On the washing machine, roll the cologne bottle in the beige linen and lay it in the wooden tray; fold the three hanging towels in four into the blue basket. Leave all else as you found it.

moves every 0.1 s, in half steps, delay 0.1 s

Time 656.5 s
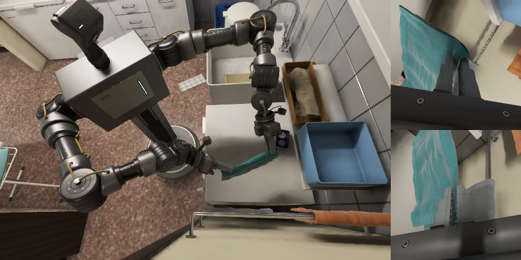C565 R515682287587545479525424440005e407626264 L556683303521565427525424440009e551631415

R508580493505498504500e508550502 L507582501506496503500e503522480
R505574493505498504500e508546502 L504572500505496502500
R504568495505498504500e506546503 L504566500505496502500
R504556495505498504500e505538504 L504556500505496502500
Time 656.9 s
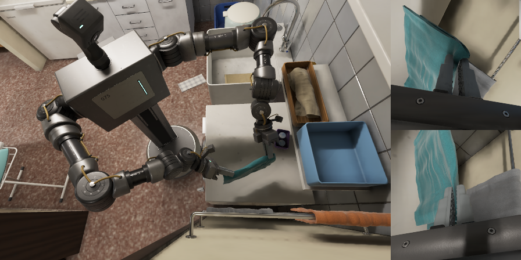C565 R517698285586548482528427438005e409636264 L557699303521568430528427438009e552636412

R503540496504500503500e506524506 L503540501
R501526497503500501500 L500526500
R500512500
L500502500
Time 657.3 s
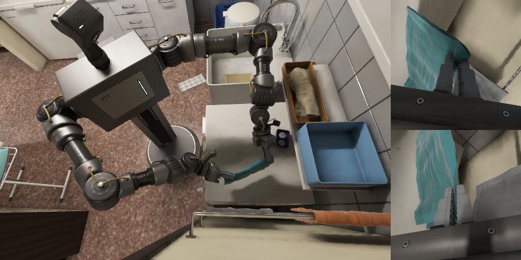C565 R518707285585550484530429436005e409642265 L558707302522570432530429436009e552639409

hold
hold
hold
hold
